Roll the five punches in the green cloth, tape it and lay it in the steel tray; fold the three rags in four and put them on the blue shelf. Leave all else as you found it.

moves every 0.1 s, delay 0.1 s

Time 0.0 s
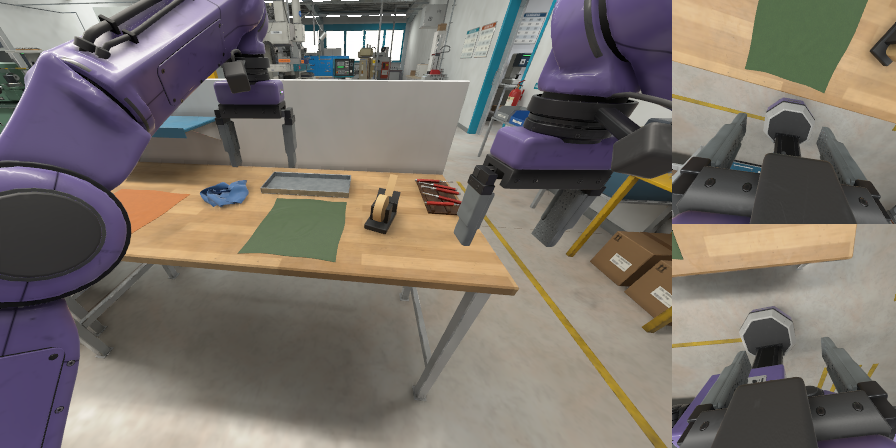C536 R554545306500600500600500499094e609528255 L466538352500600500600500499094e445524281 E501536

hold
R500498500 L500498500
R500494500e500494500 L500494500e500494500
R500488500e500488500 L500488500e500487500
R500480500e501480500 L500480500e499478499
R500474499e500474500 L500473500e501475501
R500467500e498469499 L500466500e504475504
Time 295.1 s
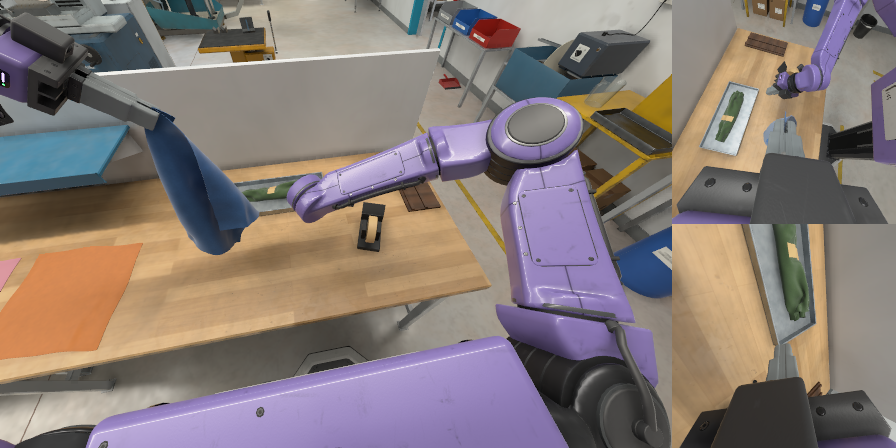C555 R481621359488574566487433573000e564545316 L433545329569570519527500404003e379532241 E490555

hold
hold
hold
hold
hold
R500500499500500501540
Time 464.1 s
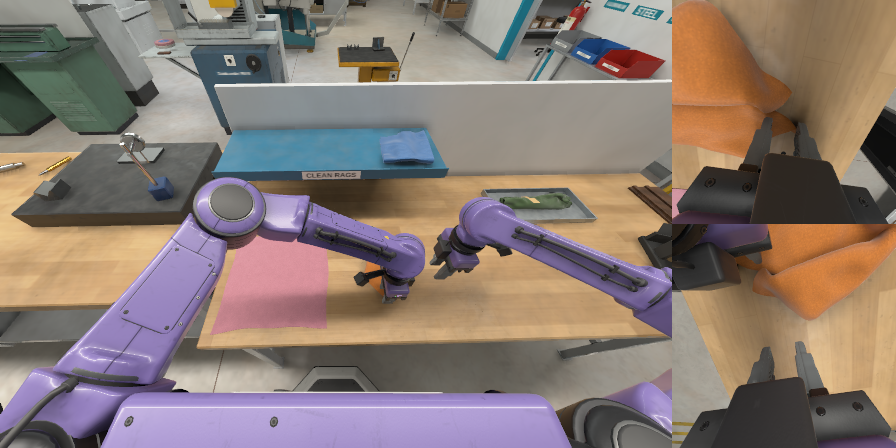C552 R568638319492600500497500600030e631576258 L535655309500600500503500400028e460563305 E500552

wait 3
L500500500
L500501500
L500502500
L500503500
L500503500
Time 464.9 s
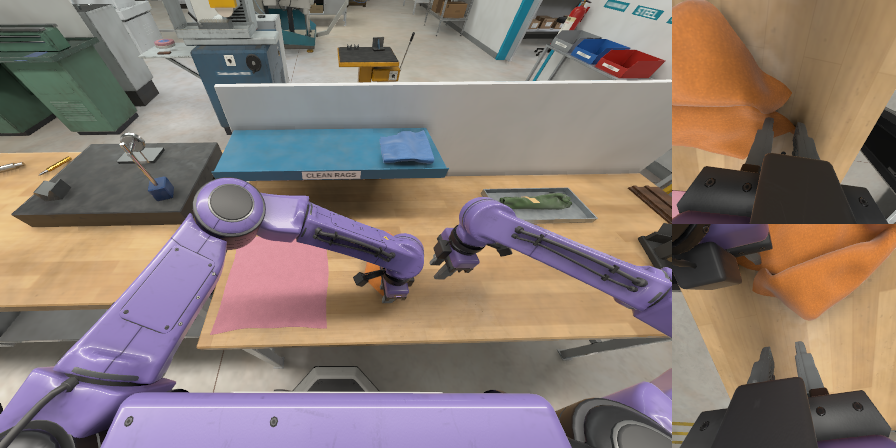C552 R568638319492600500497500600030e631576258 L536656309501600500503500400028e460564305 E500552

L500504500
hold
L500504500
hold
hold
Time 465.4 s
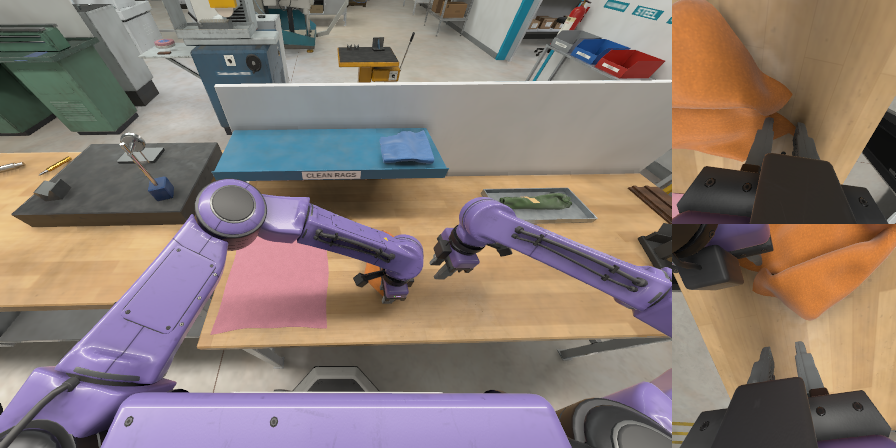C552 R568638319492600500497500600030e631576259 L536656309501600500503500400028e460564305 E500552

hold
L500503500500500501497
hold
L500502500500500501497
hold
L499502499500500500497
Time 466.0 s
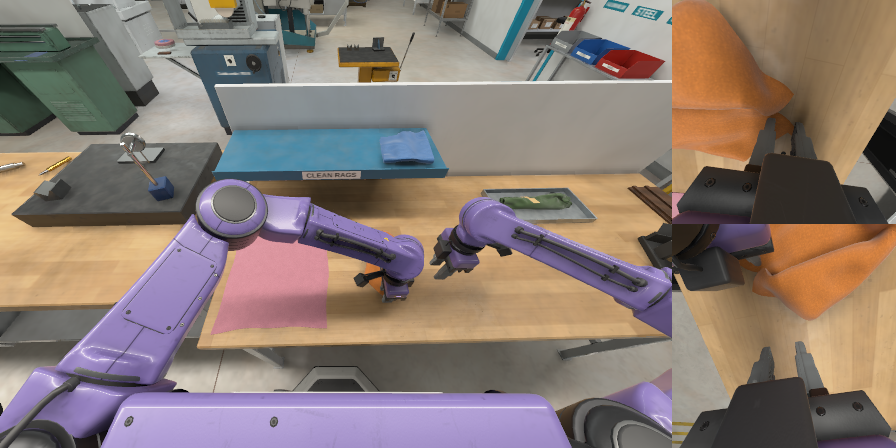C552 R568638319492600500497500600030e631576259 L536656309500600500503500400024e461564305 E500552

hold
L499502499500500500497
hold
L500502500500500500497
hold
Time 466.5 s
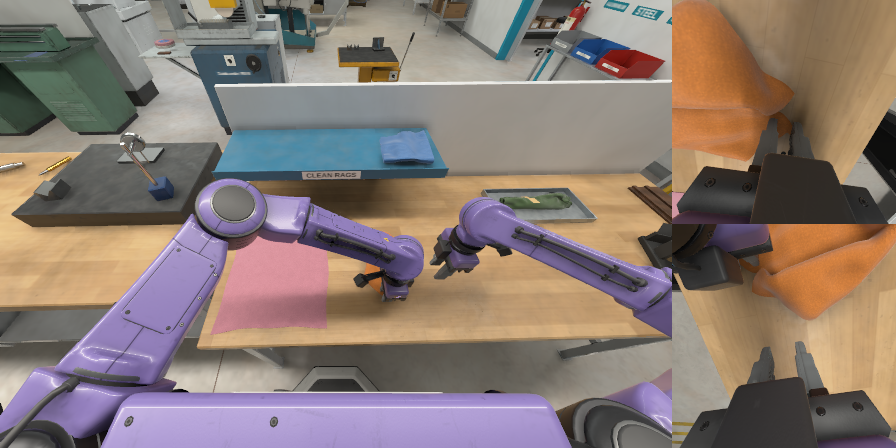C552 R568638319492600500497500600030e631576259 L536656309500600500504500400016e460564305 E500552

L500502500499500500497
hold
L499502500500500501497
hold
L500503499500500500497
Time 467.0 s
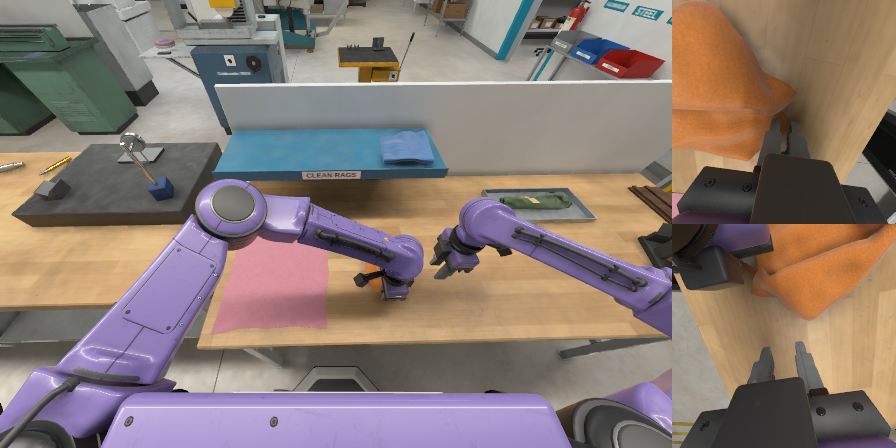C552 R568638319492600500497500600030e631576258 L536656309500600500504500400012e461564305 E500552

hold
L500502500500500500497
hold
L500502500500500501497
hold
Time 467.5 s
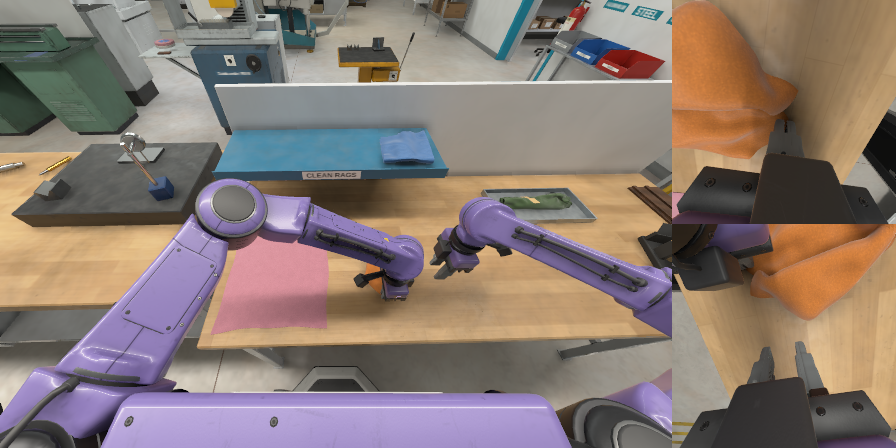C552 R568638319492600500497500600030e631576258 L536656309501600500504500400000e461564305 E500552

hold
hold
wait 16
L498496500
L496491499500501500500
L491484499
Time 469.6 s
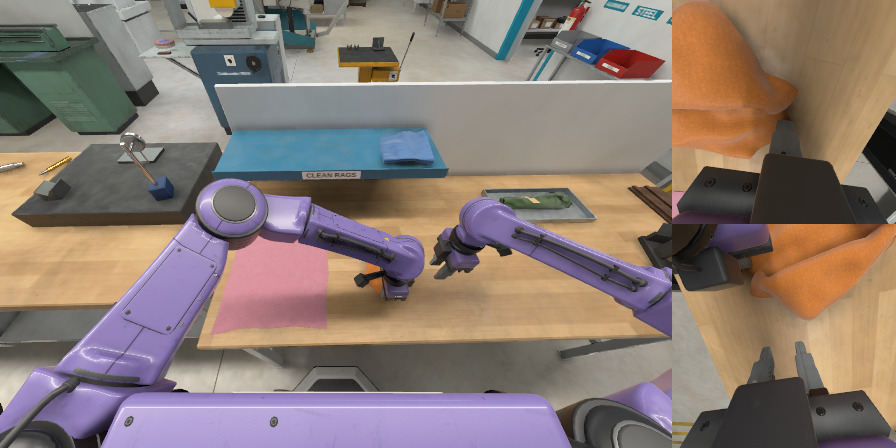C552 R568638319491600500497500600030e631576258 L535656309500600500504500400000e460563305 E500552

L486480498
L478481498
L473486497499501500500e473487504
L469491498e470490504
L467495499499500500500e468493504
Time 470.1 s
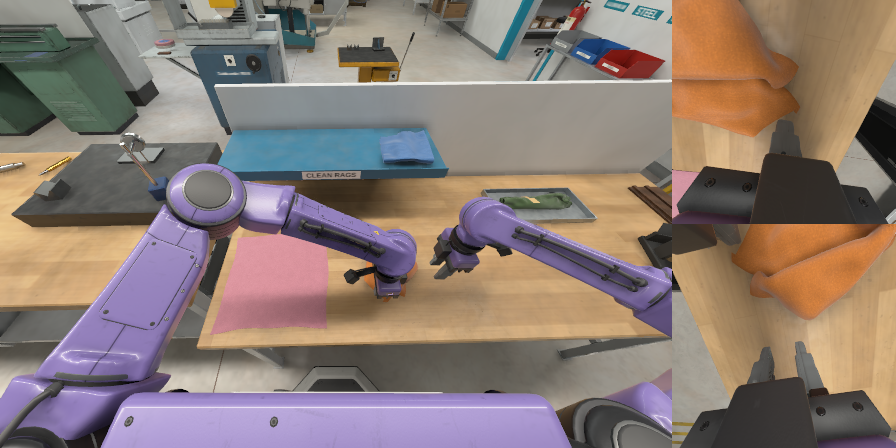C552 R568638319491600500497500600030e631576258 L526649308500600500503500400000e452557306 E500552

L466496499
L466497498
L466497498
L468497498
L472497499
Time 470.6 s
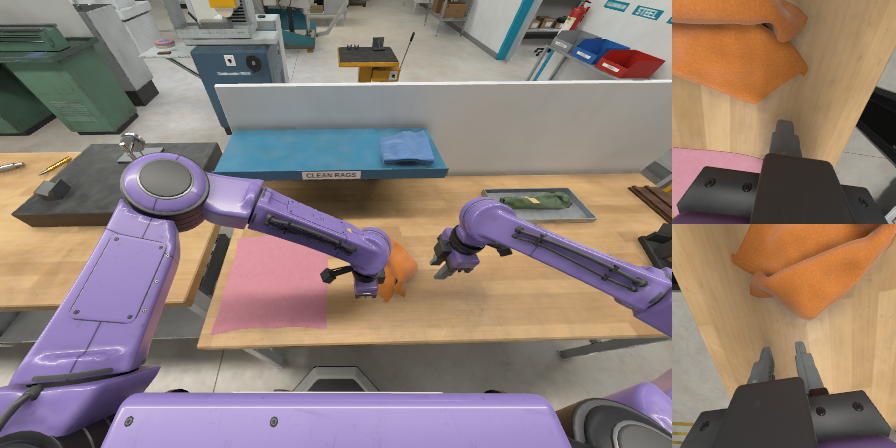C552 R568638319491600500497500600030e631576258 L514648307501600500503500400000e440553306 E500552

L478498499
L486498499e487499499
hold
hold
hold
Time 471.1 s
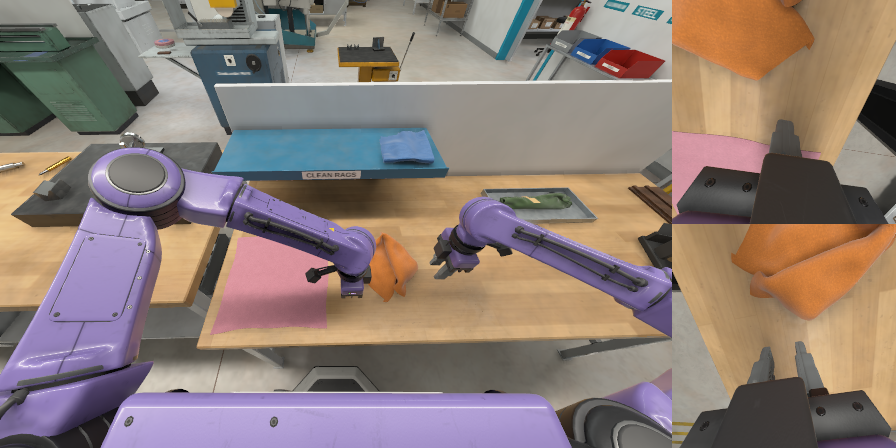C552 R568638319491600500497500600030e631576258 L509647307500600500503499400000e435552306 E500552

hold
L507500501500500500534
L514500503
L525500504
L532499506
L538499506e532509501
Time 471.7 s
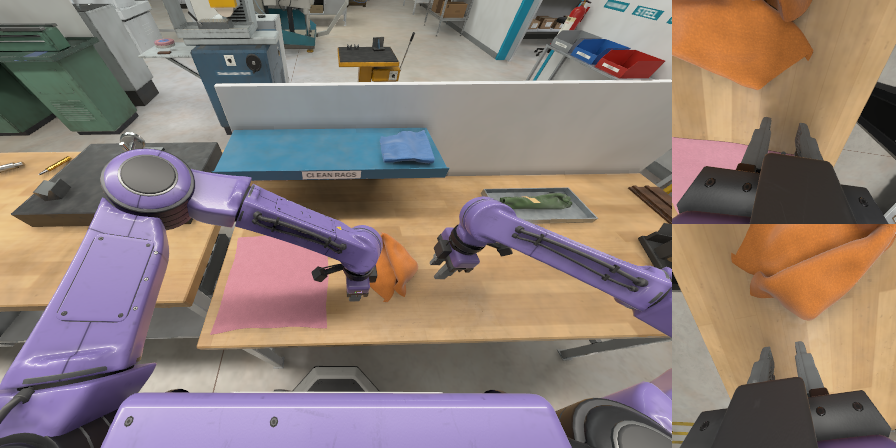C552 R568638319492600500497500600030e631576258 L516647308500600499503499400034e440553306 E500552

L540499507501500500500e534511500
L540501507
L539505506
L536512506
L531518505
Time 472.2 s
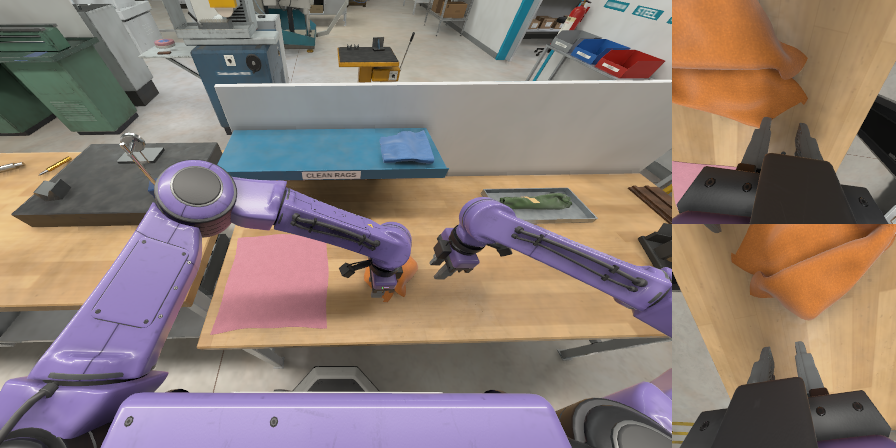C552 R568638319492600500497500600030e631576258 L530648311500600500503500400034e454558306 E500552

L521521504
L512520502
L505514501
L501508500
hold
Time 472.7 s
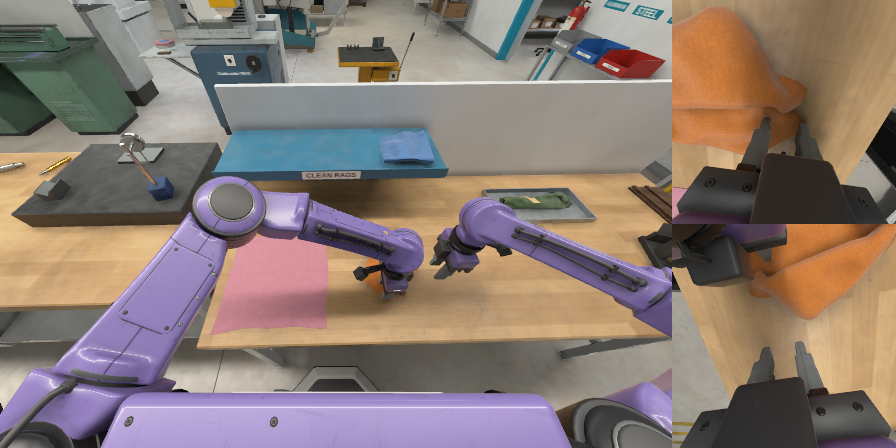C552 R568638319492600500497500600030e631576258 L535655312500600500503500400034e460563305 E500552

hold
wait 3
L500502500
L500503500
L500504500
L500504500
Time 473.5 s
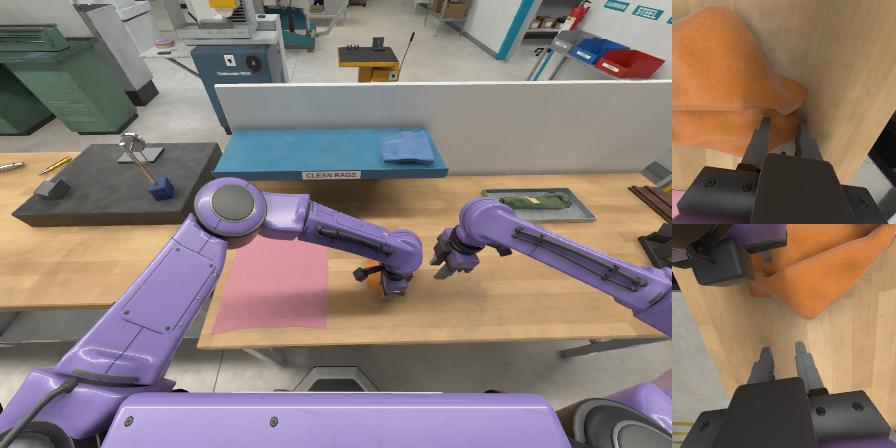C552 R568638319492600500497500600030e631576258 L535656312500600500503500400034e461563305 E500552

L500504499
L500504499
hold
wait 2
L500504500500500500497
L500503500
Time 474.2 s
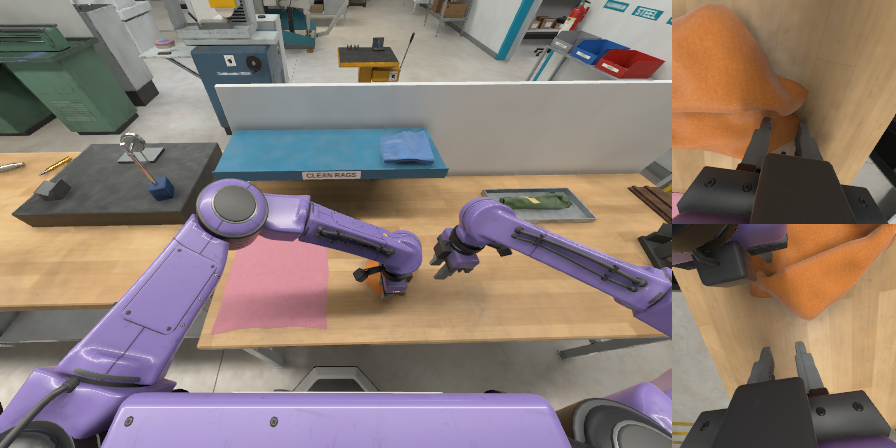C552 R568638319492600500497500600030e631576259 L536656312500600500503500400034e461564305 E500552

L500503500500500500497
R500500501
L500502501500500501497
hold
L499503501501500500497
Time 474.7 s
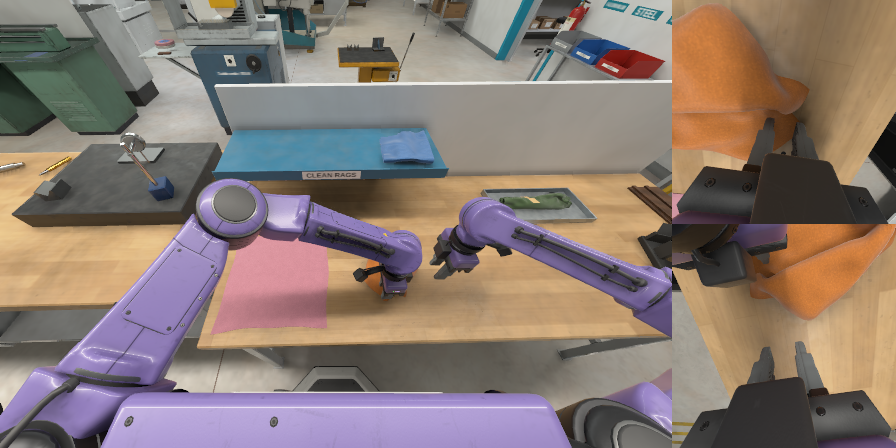C552 R568638319492600500497500600030e631576259 L536656312500600499503499400026e461564305 E500552

hold
L499503500501500500497
hold
L500502501500500500497
hold
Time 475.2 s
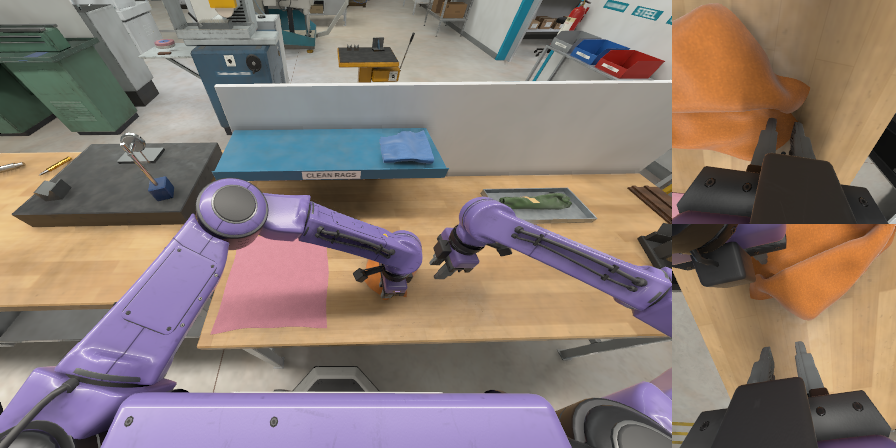C552 R568638319492600500497500600030e631576259 L536656312500600500503500400018e461564305 E500552

L499503501500500500497
hold
L499503500500500501497
hold
L500502501500500500497
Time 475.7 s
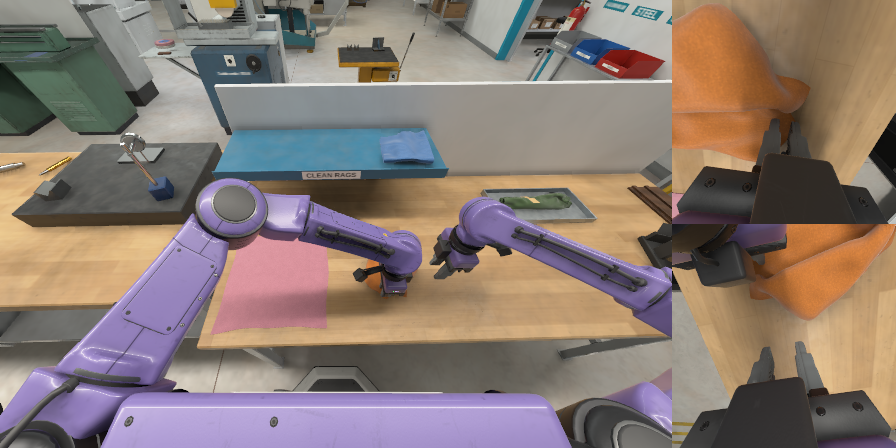C552 R568638319492600500497500600030e631576259 L535656312500600500503500400013e461564305 E500552

hold
L500503501501500500497
hold
L499503500501499500497
hold
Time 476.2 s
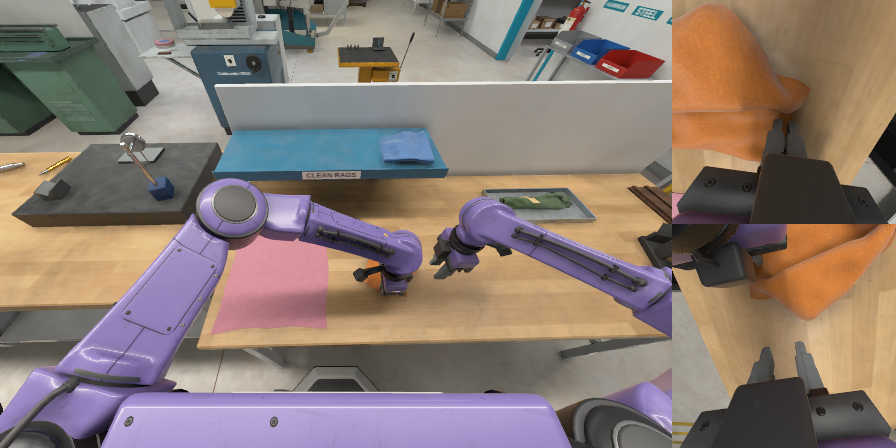C552 R568638319492600500497500600030e631576259 L536656312500600500503500400000e461563305 E500552

L499503501500500500500
hold
hold
hold
hold
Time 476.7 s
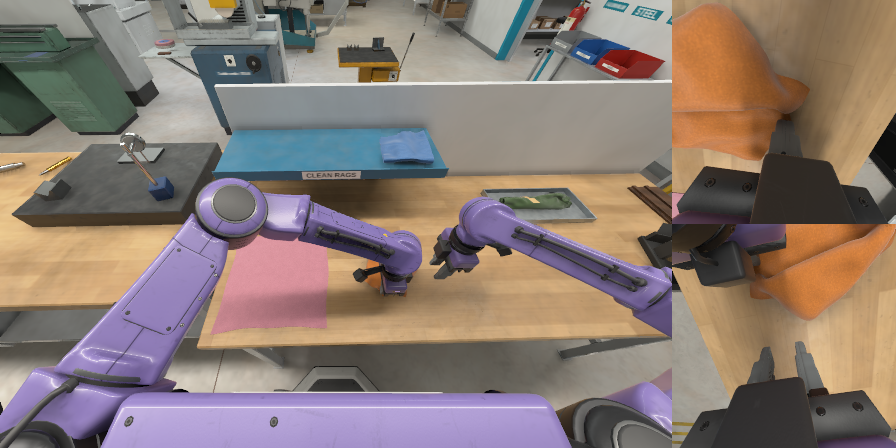C552 R568638319492600500497500600030e631576259 L535656312501600500503500400000e461563305 E500552

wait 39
L500497500
L500493500500499501500
L500489500
L500486500
hold
hold
